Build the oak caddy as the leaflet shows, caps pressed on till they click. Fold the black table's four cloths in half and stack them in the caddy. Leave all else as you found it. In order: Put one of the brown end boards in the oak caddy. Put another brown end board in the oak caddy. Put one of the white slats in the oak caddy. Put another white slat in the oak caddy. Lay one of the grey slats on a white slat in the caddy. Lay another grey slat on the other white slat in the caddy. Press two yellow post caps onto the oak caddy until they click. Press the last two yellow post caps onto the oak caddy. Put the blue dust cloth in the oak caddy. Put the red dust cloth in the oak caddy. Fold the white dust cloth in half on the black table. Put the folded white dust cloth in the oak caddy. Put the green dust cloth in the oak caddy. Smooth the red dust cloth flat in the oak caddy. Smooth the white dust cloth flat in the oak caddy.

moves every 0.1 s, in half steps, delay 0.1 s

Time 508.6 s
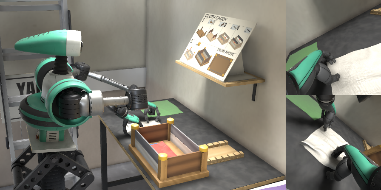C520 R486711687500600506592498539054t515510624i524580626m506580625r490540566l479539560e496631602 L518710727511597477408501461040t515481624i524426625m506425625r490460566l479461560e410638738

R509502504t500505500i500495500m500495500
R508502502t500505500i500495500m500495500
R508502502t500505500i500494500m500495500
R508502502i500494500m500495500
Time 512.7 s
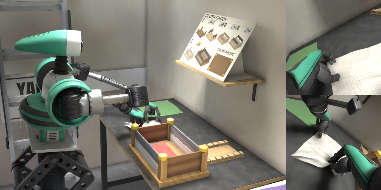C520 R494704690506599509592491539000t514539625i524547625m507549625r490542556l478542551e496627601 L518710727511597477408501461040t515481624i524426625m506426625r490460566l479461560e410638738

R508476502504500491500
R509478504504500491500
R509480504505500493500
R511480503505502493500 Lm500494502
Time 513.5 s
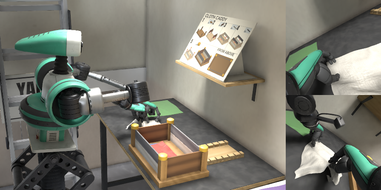C520 R499695691519597516590477537000t514539625i524547625m507549626r490543556l478542551e497622600 L518710727511597477408501461040t515481624i524426625m506425625r490460566l479461560e410638738

R519482505505500493500
R519484505503502494500
R516484505502502492500
R515486506503500494500
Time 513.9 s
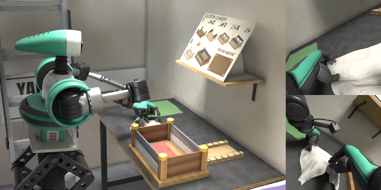C520 R503691692524595519589471535000t514539625i524547625m507549626r490543556l478542551e497621599 L518710727511597477408501461040t515481624i524426625m506426625r490460566l479461560e410638738

R512490505503500494500
R511492503
R508494502501500497500
R505498502502500499500
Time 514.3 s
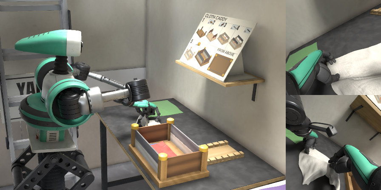C520 R505688693528594520588467535000t514539625i524547625m507549626r490543556l478542551e497620599 L518710727511597477408501461040t515481624i524426625m506426625r490460566l479461560e410638738

hold
R500502500
hold
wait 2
R505502502
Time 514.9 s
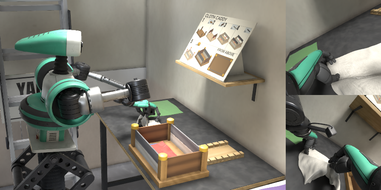C520 R505688693528594521587466534000t514539625i524547625m507549626r490543556l478542551e497620599 L518710727511597477408501461040t515481624i524426625m506426625r490460566l479461560e410638738

R511502503502500499500
R515502503501500497500 Lm500493502
R521502504503500496500
R524502505503500496500
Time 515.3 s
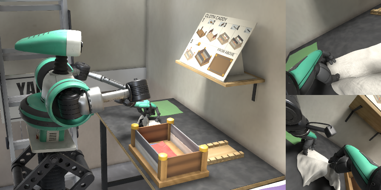C520 R507688693529593521587465534000t514539625i524547625m507549626r490543556l478542551e497620599 L518710727511597477408501461040t515481624i524426625m506426625r490460566l479461560e410638738

R524504505503502496500
R524506507503502496500
R524508507503500498500
R524510505503500498500
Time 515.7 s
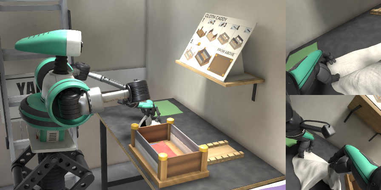C520 R513689695532592523586462533000t514539625i524547625m507549626r490543556l478542551e497621599 L518710727511597477408501461040t515481624i524426625m506426625r490460566l479461560e410638738

R525514504
R524514505503500496500
R522514506
R522516506502500499500
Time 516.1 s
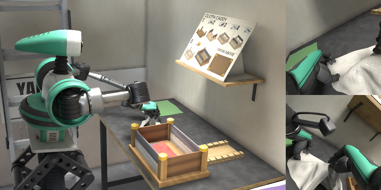C520 R518692696534591525586459532000t514539625i524547625m507549626r490543556l478542551e497623599 L518710727511597477408501461040t515481624i524426625m506426625r490460566l479461560e410638738

R522516506502500499500
R519512505
R514510504502500499500
R511508503
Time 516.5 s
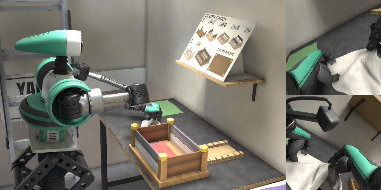C520 R522695697534590526586459531000t514539625i524547625m507549626r490543556l478542551e497625600 L518710727511597477408501461040t515481624i524426625m506426625r490460566l479461560e410638738

R508506502
hold
hold
hold
R504502503502500499500
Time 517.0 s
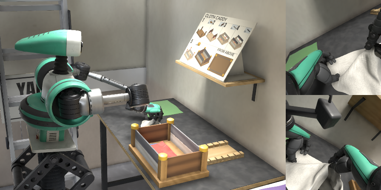C520 R523696697535590526585458531000t514539625i524547625m507549626r490543556l478542551e497626600 L518710727511597477408501461040t515481624i524426625m506426625r490460566l479461560e410638738

R506506503
R509510504
R512512505502500499500
R515512506503500496500
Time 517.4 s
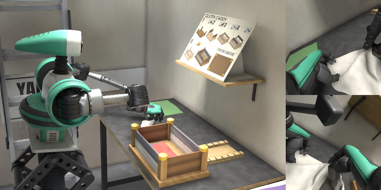C520 R525697698535590527585457531000t514539625i524547625m507549626r490543556l478542551e496627601 L518710727511597477408501461040t515481624i524426625m506426625r490460566l479461560e410638738

R517514506
R516516505502500499500
R515516506503500498500
R515516506 Lm499493502
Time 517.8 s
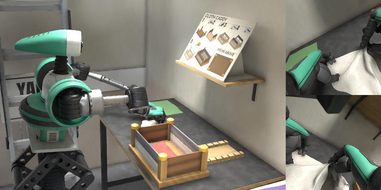C520 R528700699537589529584456530000t514539625i524547625m507549626r490543556l478542551e496630602 L518710727511597477408501461040t515481624i524426625m506426625r490460566l479461560e410638738

R514518504501500497500
R514520504
R513518502
R512516500502502499500 Lm500493502
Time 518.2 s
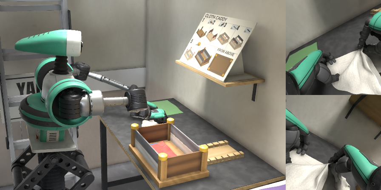C520 R531704700538588529584454529000t514539625i524547625m507549626r490543556l478542551e495633603 L518710727511597477408501461040t515481624i524426625m506426625r490460566l479461560e410638738

R508514502
R506510503
R504506503e500514496
Re502514495
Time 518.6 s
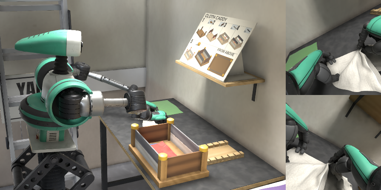C520 R532706700538587530584453528000t514539625i524547625m507549626r490543556l478542551e494635604 L518710727511597477408501461040t515481624i524426625m506426625r490460566l479461560e410638738

hold
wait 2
Rt506535481i494486493m497484490r500500501l500500501
Rt503512494i499505500m500503497r500499502l501499504 Lm500493502
Rt501482500i501527502m500521500r500498506l501498506
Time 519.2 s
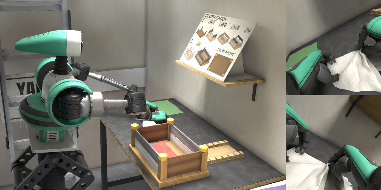C520 R532707700538587530584453528000t514539625i524547625m507549626r490543556l478542551e494637603 L518710727511597477408501461040t515481624i524426625m506426625r490460566l479461560e410638738

Rt501470501i501532502m500533501r500498509l501498507
Rt500466501i499530499m499530500l500499503
Rt500482499i498516498m499517499l500500502
Rt500495499i499506498m499505499l500500501
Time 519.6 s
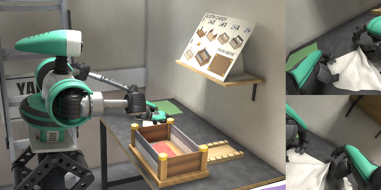C520 R532707700539587530584453528054t515512625i524580626m506581625r490540565l479540558e494637603 L518710727511597477408501461040t515481624i524426625m506426625r490460566l479461560e410638738

Ri500501500
hold
Rl500499501
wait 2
R501500502
R501496502
R502488499
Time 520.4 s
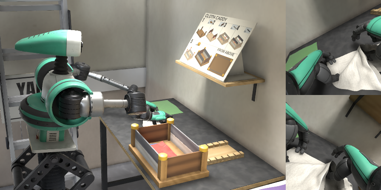C520 R532706700539587530584453528058t515510624i524583625m506584625r490540566l478539560e494637603 L518710727511597477408501461040t515481624i524426625m506426625r490460566l479461560e410638738

R501482497498500501500
R500480496497500502500
R499478494496498500500 Lm501492502
R500476491494498501500
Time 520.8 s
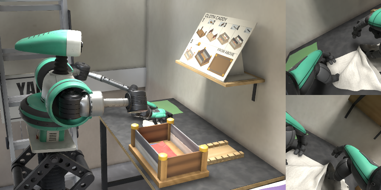C520 R532702699538588529584454529058t515510624i524583625m506584625r490540566l478539560e495634602 L518710727511597477408501461040t515481624i524426625m506426625r490460566l479461560e410638738

R499478489495500503500
R497480486495500503500
R495484482495500503500 Lm500493502
R495488480495500503500
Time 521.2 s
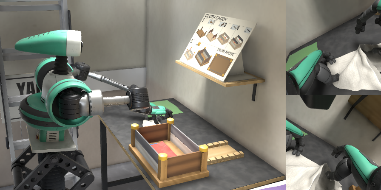C520 R531697696537589525584456532058t515510624i524583625m506584625r490540566l478539560e497629599 L518710727511597477408501461040t515481624i524426625m507425625r490460566l479461560e410638738

R495494478495500503500 Lm499493502
R492496477495500503500
R492496477493500504500
R493496479
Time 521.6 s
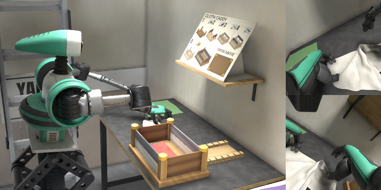C520 R529696691535591522585459533058t515510624i524583625m506584625r490540566l478539560e499626595 L518710727511597477408501461040t515481624i524426625m506426625r490460566l479461560e410638738

R496496481497500502500
R498498488497500502500
R498498492497500504500
hold
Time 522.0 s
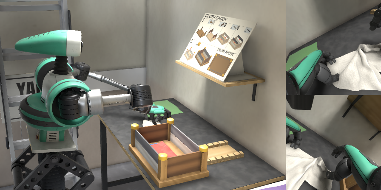C520 R528695687534592520586461534058t515510624i524583625m506584625r490540566l478539560e500624592 L518710727511597477408501461040t515481624i524426625m506425625r490460566l479461560e410638738

hold
hold
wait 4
R503504501
R507508501
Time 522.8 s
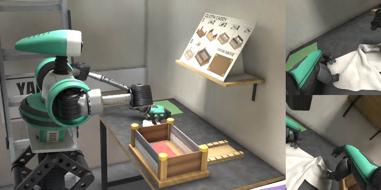C520 R528695687533592519586462534058t515510624i524583625m506584625r490540566l478539560e500624592 L518710727511597477408501461040t515481624i524426625m506425625r490460566l479461560e410638738

R512510500
R514510501
R517512502
R517514502
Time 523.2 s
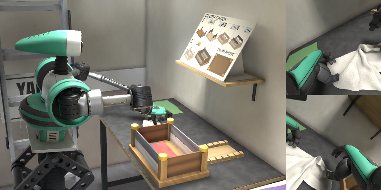C520 R530697687533592519586462534058t515510624i524583625m506584625r490540566l478539560e500625592 L518710727511597477408501461040t515481624i524426625m506425625r490460566l479461560e410638738

R517516502
R515518503498500501500
R515518503
R513518502
